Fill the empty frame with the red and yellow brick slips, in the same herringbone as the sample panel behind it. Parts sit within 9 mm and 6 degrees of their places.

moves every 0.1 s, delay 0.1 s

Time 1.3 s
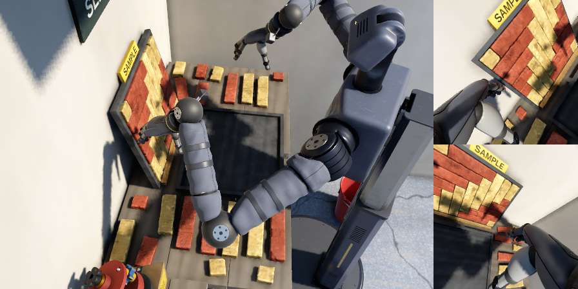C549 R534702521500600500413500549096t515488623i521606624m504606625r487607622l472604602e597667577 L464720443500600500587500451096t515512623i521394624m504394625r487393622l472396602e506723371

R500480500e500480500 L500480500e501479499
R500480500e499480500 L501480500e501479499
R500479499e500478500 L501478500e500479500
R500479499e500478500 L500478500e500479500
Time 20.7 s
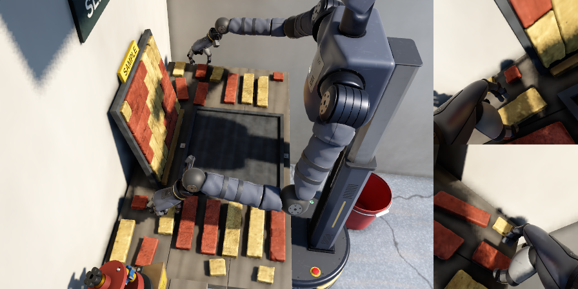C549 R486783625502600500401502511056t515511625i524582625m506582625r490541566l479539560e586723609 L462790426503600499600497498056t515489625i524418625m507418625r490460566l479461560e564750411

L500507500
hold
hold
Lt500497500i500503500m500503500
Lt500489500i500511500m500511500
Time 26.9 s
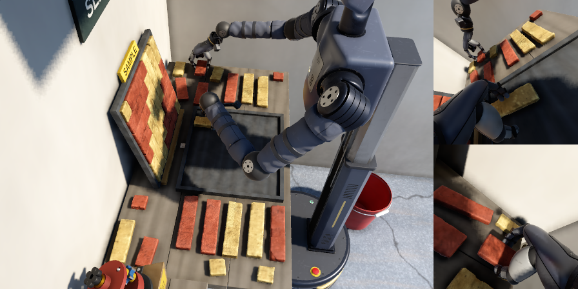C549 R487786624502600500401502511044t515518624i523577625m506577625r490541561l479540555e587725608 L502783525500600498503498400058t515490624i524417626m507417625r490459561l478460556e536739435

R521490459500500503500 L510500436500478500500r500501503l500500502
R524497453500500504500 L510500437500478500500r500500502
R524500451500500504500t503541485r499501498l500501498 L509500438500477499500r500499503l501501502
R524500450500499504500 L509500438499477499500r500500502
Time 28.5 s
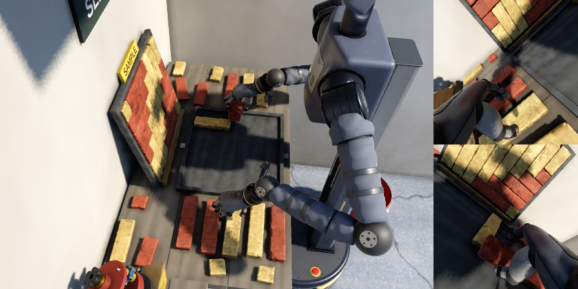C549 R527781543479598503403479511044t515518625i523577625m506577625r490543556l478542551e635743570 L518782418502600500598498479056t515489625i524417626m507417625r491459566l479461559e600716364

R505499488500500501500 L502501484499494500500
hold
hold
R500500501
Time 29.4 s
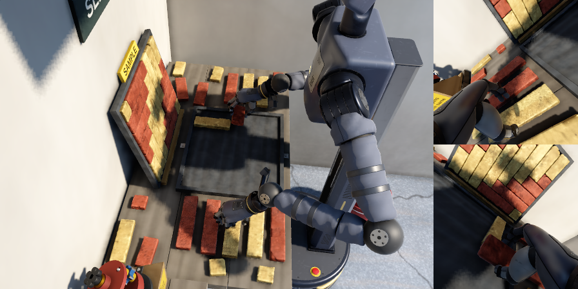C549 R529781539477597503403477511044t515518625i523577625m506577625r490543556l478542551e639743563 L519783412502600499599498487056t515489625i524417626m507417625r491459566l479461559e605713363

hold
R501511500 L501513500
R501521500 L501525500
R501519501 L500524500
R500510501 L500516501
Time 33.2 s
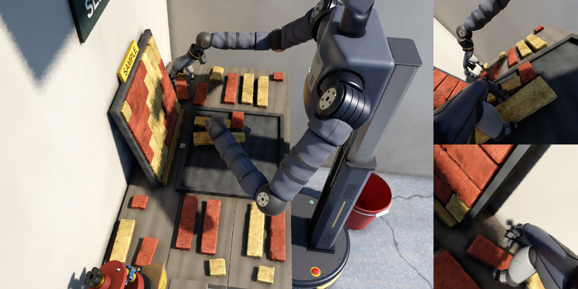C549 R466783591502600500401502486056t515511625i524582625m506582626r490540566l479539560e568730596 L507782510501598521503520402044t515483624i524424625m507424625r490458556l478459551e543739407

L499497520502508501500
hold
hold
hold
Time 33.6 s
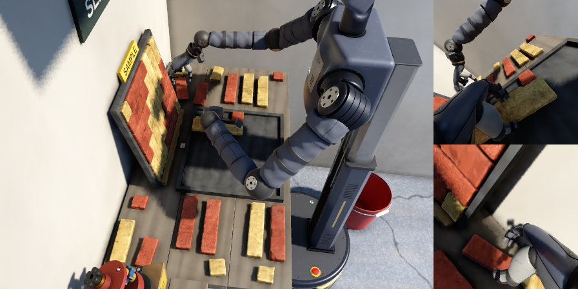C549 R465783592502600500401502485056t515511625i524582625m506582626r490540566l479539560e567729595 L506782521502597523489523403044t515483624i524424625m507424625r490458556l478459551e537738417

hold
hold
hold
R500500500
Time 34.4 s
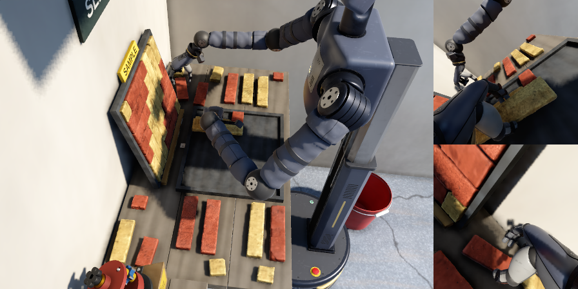C549 R465783592502600500401502485056t515511625i524582625m506582626r490540566l479539560e567730595 L506782521502597523490523403044t515483624i524424625m507424625r490458556l478459551e537738417

R500524500 L500520500500501500500
R500524500 L500518500
R500516500 L499510500
R500509500 L500505501
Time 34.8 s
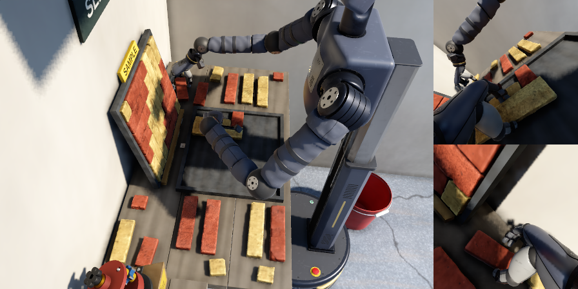C549 R464791592502600500401502485056t515511625i524582625m506582626r490540566l479539560e566731593 L506788521503597523489523403044t515483624i524424625m507424625r490458556l478459551e539739419

R501505500 L500502503
hold
hold
hold
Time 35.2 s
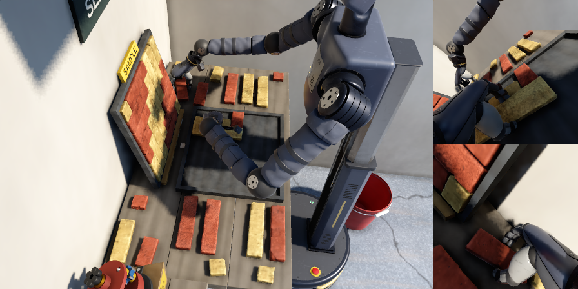C549 R465793592502600500401502485056t515511625i524582625m506582626r490540566l479539560e565732592 L506789522503597523489523403043t515483624i524424625m507424625r490458556l478459551e539740420

Rt500508500i500491500m500491500 Lt501478495i499511498m499510497
Rt500512500i500488500m500488500 L500499500t499500500i499500500m500501500
Rt500512500i500488500m500489500 L500498500t500501500i500498500m500499500
Rt500501499i499500500m500499499 L500495500t500502500i500497500m500497500
Rt501516497i499494499m500493497r500500499l500500499 L500487500t500502500i500496500m500496500
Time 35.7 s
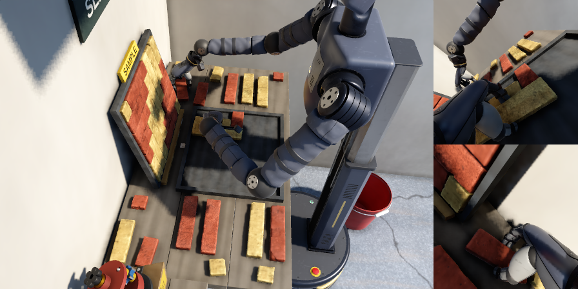C549 R464793592502600500401502485046t515515625i524575626m506576627r490540566l479539560e565732592 L506789522503597523489523403047t515485624i524423626m507423625r490458556l478459551e539739420

R501498500t502532491i498486496m500485494r500500497l500500497 L500482497500499500500t500507500i500494500m500493500r500501502l500501502
R501487500t504542487i498480495m500480493l501500497 L497486485499493499500t500505500i500496500m500496500r500501504l501503503
R502475498500501500500i498480495m499480493r500500497 L493493470498487498500t500502500l501502505
R512472489500502501500t504541486i498478494m499478492r500500497l501501497 L490498455497481497500r500501506
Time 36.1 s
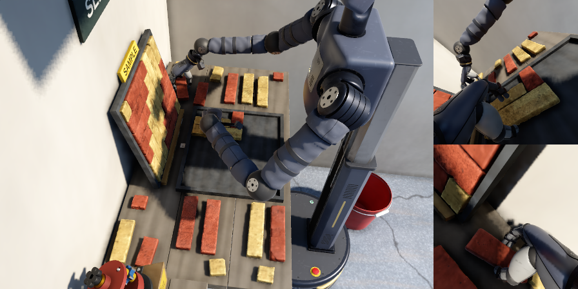C549 R465790593502600500401502485044t515517624i524575625m507576625r490540563l479539557e566731593 L505783518502598522496522403058t515490624i524417626m507417625r490459559l478461554e538738416

R526477478500502502500 L487499446497476497500l500500503
R539487469500503503500r500500497 L487499442497474497500r500500504
R546495463500505505500r500500497l500500498 L487499442496475498500r500500502l500500502
R550500460500505505500 L486500442496475498500r500500502
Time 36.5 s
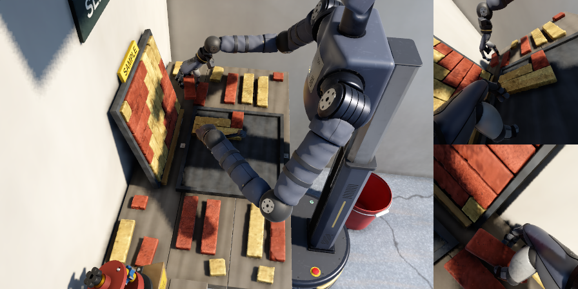C549 R474783585499600501401499489044t515517624i524575625m506575625r491540560l479540555e578733597 L500783497500598519526518405057t515489624i524417626m507417625r490460564l479461557e547737399

R550499460500504505500r500501498l500500498 L485500442496474497500l501500502
R550498458500504504500 L485500442496474497500
R550499458499505504500 L486500442496474497500t500499500l500500501
R549499459499505504500t503541486r499501499l500501499 L486501442496474497500
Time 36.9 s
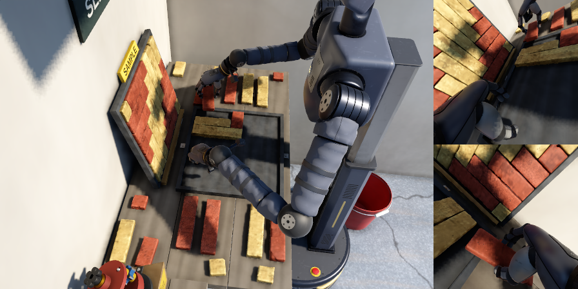C549 R499783565491600501400491497044t515517624i524575625m506575625r491541558l479540552e600739594 L493783469497599512564510424057t515489624i524417626m507417625r490460566l479461559e558734384

R549499459500504505500 L485500443496474497500
R550499459500504505500 L485500443496475497500
R550499460500505504500r500501499l500501499 L485500442496475497500
R550498460500505504500 L485501442496474497500
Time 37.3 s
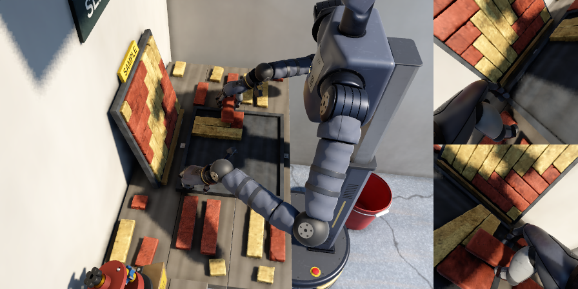C549 R520783548484599501401484504044t515517624i524575625m506575625r490541557l479541552e623743581 L486783444499600506588504453056t515489624i524417626m507417625r490460566l478461560e567730376

R548497461500504504500 L486500444496475497500
R540497467500503504500 L488500453496479498500
R529498476500503503500 L491500465497484499500
R516499487 L495501482498491499500
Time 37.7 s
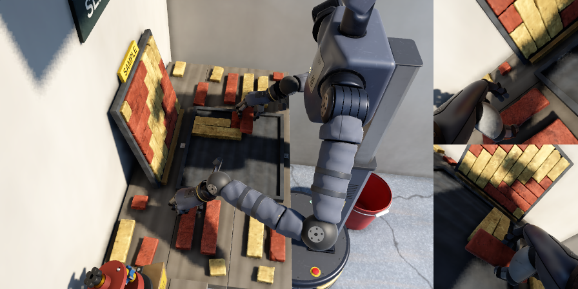C549 R539781533478597502403478510044t515517624i524575625m506575625r490542556l478542551e646739563 L481783421501600501599499485056t515489624i524417626m507417625r490460566l478461560e571728373

hold
hold
hold
hold
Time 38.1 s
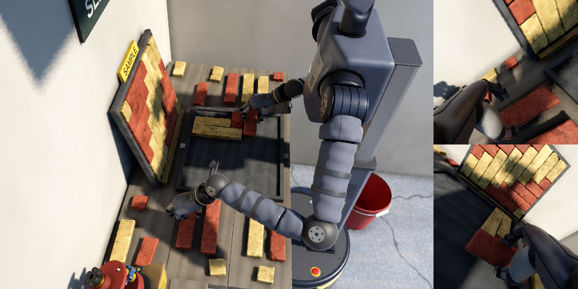C549 R541781531477597502403477511044t515517624i524575625m506575625r490542556l478542551e651736557 L480783419502600500600498491056t515489624i524417626m507417625r490460566l478461560e571728373

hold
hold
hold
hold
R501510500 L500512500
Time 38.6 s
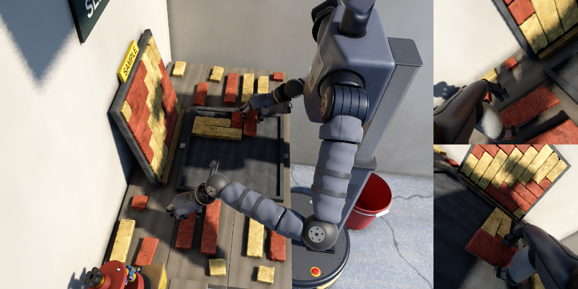C549 R541782531478597503403477511044t515517624i524575625m506575625r490542556l478542551e650736558 L480783419502600500600498490056t515489624i524417626m507417625r490460566l478461560e571728373

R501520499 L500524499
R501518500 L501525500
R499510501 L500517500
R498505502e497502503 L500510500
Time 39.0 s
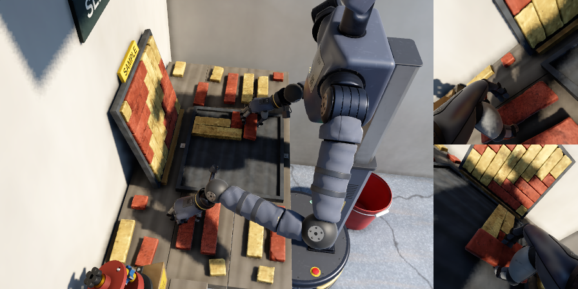C549 R541787531478597503403478511044t515517624i524575625m506575625r490542556l478542551e650736556 L480789419502600500600498490056t515489624i524417626m507417625r490460566l478461560e572730375

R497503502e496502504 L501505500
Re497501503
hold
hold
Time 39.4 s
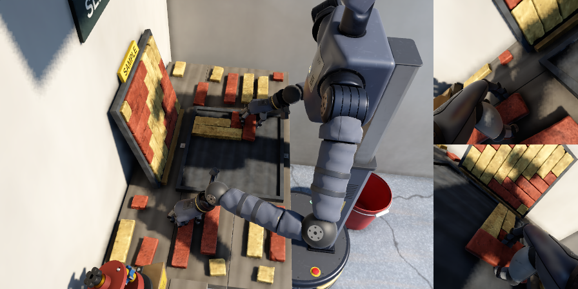C549 R540790531477597502403477511044t515517624i524575625m506575625r490542556l478542551e649737558 L480793419502600500600498490056t515489624i524417626m507417625r490460566l478461560e572731376

Rt501522495i499489498m500489497 L500486500
Rt501500500i500499500m500499500 L500472499
R500498500t500499500i500502500m500501500 L499473497
R500495500t500498500i500503500m500503500 L499482495
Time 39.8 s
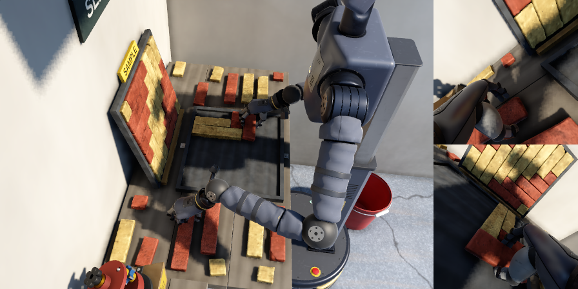C549 R540790531478597502403477511044t515516624i524575625m506575625r490542556l478542551e649737558 L480789419502600500600498490056t515489624i524417626m507417625r490460566l478461560e572729374

R500487500t500498500i500504500m500504500 L499491493
R500482502t500493499i500507500m500507500r500499502l500499501 L498497491
R500486515500500498500t500495500i500504500m500504500r500497503l501497503 L498500490
R501493530500500497500t500498500r500499506l500498505 L499500490
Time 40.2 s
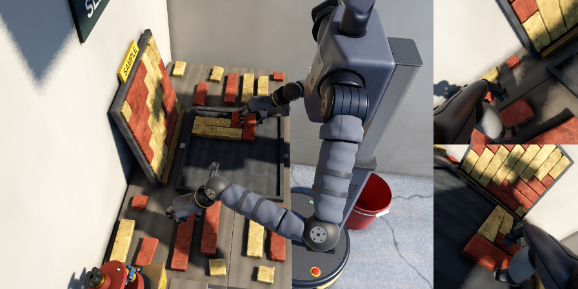C549 R540785532477597502403477511053t515512624i524580625m506580625r490542556l478542551e649737559 L480783416502600500600498490056t515489624i524417626m507417625r490460566l478461560e572726371

R500497545500499495500t500502500r500499504l500499503 L499500490
R501499555500499494500r500500503l500500502e490481560 L499500491
R500500559499500494500r500500502l501500502 L498500491
R500500559499500493500r500500502 L498500490500499500500
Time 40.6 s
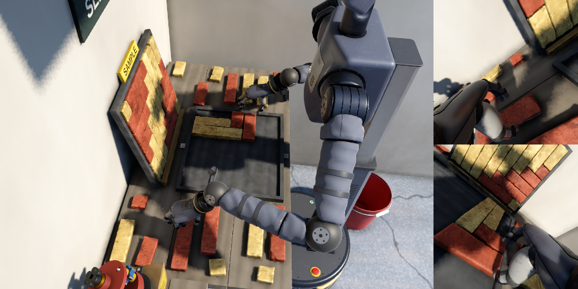C549 R540783546483598502402483511057t515510624i524582625m506582625r490540562l478539555e646732578 L479783412502600500600498490056t515489624i524417626m507417625r490460566l478461560e572724369

R500500558499500493500r500500502 L499500489
R501500558500500493500r500500502l500500502 L499500490
R501500558500500494500r500500502 L498499490
R501500557499499494500l500500502 L498499491
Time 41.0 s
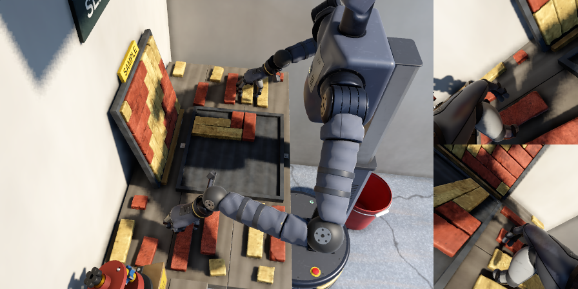C549 R541783575494600501401494510056t515511624i524582625m506582625r490540564l479539557e641716601 L479783407502600500600498491056t515489624i524417626m507417625r490460566l478461560e573722368

R500499548499499495500r500500501e482457533 L499500492
R499499535500500496500e484469522 L499501494
R500500518 L500500496
hold
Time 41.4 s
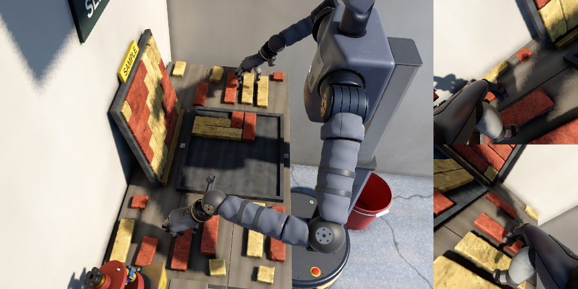C549 R541783594500600500400501509056t515511624i524582625m506582625r490540566l479539559e634699615 L478783404502600500600498491056t515489624i524417626m507417625r490460566l478461560e573720367

L501500500
hold
R500500500
hold
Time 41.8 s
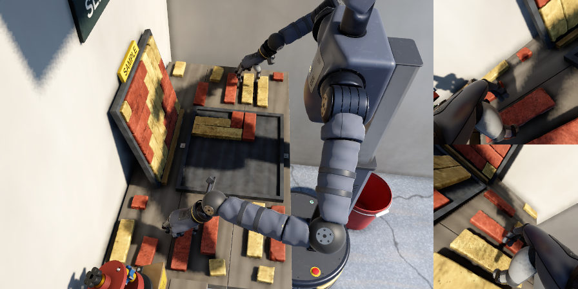C549 R541783596502600500400502510056t515511624i524582625m506582625r490540566l479539559e634698615 L478783403502600500600498491056t515489624i524417626m507417625r490460566l478461560e573720366

hold
R500500501
hold
hold
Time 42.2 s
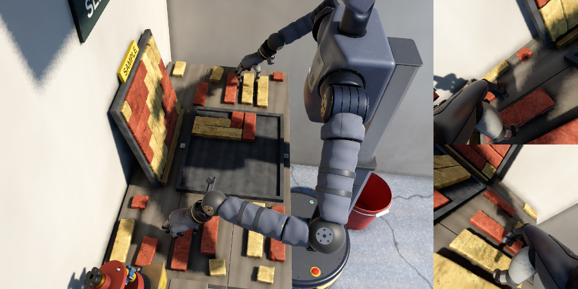C549 R541783597502600500400502510056t515511624i524582625m506582625r490540566l479539559e633698615 L478783403502600500600498491056t515489624i524417626m507417625r490460566l478461560e573720367

hold
L499508495
L499516490500501500500
L500520492
L500519497
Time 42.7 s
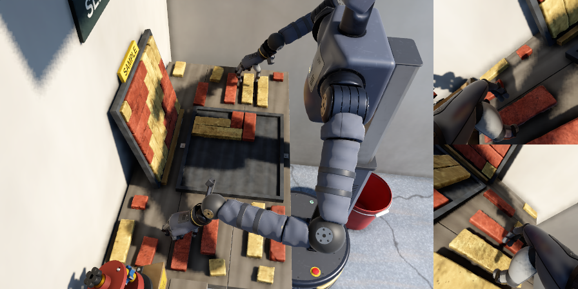C549 R541783597502600500400502510056t515511624i524582625m506582625r490540566l479539559e633698615 L478786401502600500600498491056t515489624i524417626m507417625r490460566l478461560e573721367

L500516500
L500511500
L500505500
hold
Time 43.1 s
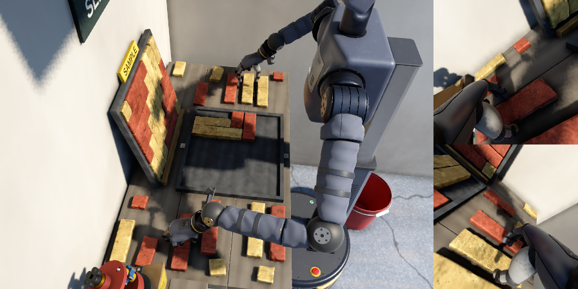C549 R541783597502600500400502510056t515511624i524582625m506582625r490540566l479539559e633698615 L478793401502600500600498490056t515489624i524417626m507417625r490460566l478461560e573723369

hold
Lt500496500i500504500m500504500
Lt500488500i500512500m500512500
Li500512500m500512500
Lt500497500i500501500m500501500
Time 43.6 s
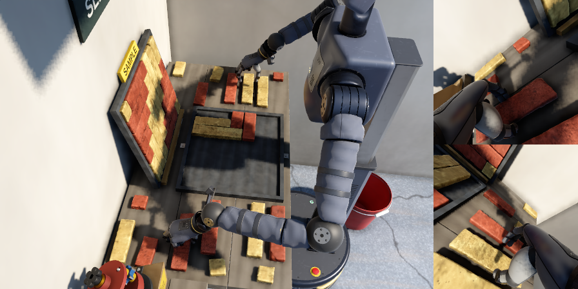C549 R541783597502600500400502510056t515511624i524582625m506582625r490540566l479539559e633698615 L478793401502600500600498490049t515485625i524421626m507421625r490460566l478461560e573724369

Lt501482496i499506498m499506497r500500498l501499498
Lt503467491i498513497m499513495r500500497
L500498500t504460487i498519496m499518494l501500497
L499486500i498519496r500500497l501500497
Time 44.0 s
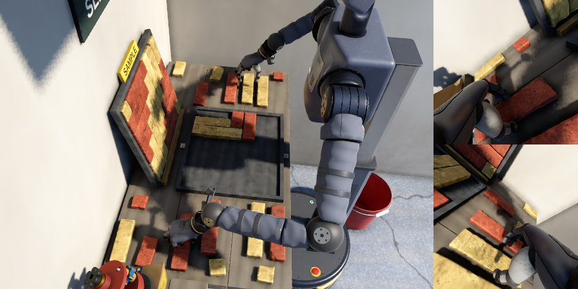C549 R541783597502600500400502510056t515511624i524582625m506582625r490540566l479539559e633698615 L478793401502600500600498490045t515482624i524423625m506423625r490460564l479461558e573724369

L499475502t504460486i498523495m499522493r500500497
L501473514r500500497l500500498
L503478530500500501500r500500497l500500498
L503486546
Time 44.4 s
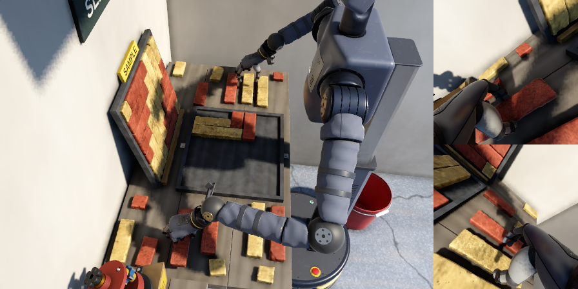C549 R541783597502600500400502510056t515511624i524582625m506582625r490540566l479539559e633698615 L478786403502600500600498490044t515482624i523423625m506423625r490460561l479461555e573721367

L504495556501501502500t504459485r500499497l500499498
L504499560
L504499559500500502500
L504498559500500502500r499499499l500499498
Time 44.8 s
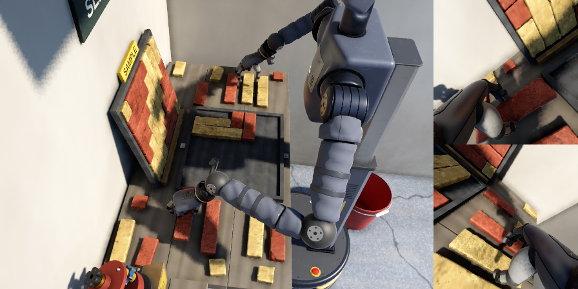C549 R541783597502600500400502510056t515511624i524582625m506582625r490540566l479539559e633698615 L479783425500600500599500490043t515482625i523424625m506424625r491459558l479460553e571731377

L505499559
L505499559500501501500
L505499560500501502500m500521493r500499499l500499499
L505499559
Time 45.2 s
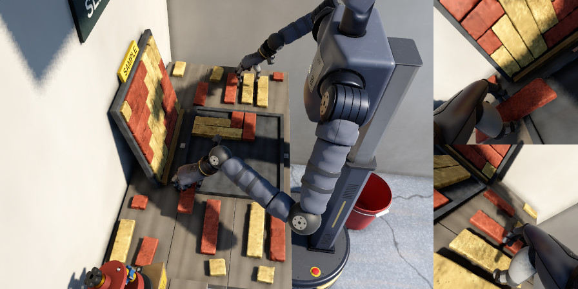C549 R541783597502600500400502510056t515511624i524582625m506582625r490540566l479539559e633698615 L481783450498600500599502489043t515482625i523423626m506423625r490459557l478459551e566742393

L505499559501500502500
L504498559e489512543
L505499557500501502500e489508542
L504497548e488503533
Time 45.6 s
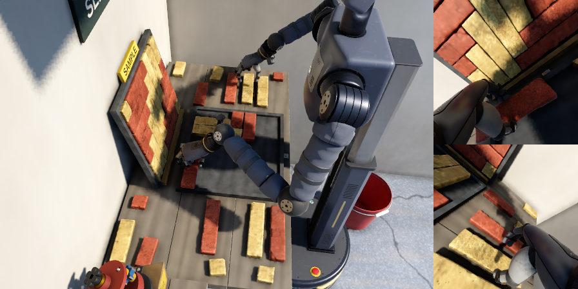C549 R541783597502600500400502510056t515511624i524582625m506582625r490540566l479539559e633698615 L483783476495600501599505489043t515482625i524424626m507423625r490458556l478458551e562749412

L503497536e485498520
L501498518501500501500e488497507
L501499505
hold
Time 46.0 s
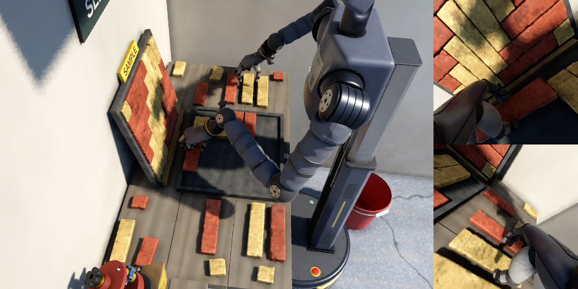C549 R541783597502600500400502510056t515511624i524582625m506582625r490540566l479539559e634698615 L484782492493600501599507489043t515482625i524424626m507423625r490458556l478458551e557749422

hold
hold
hold
R500516498 L500510500
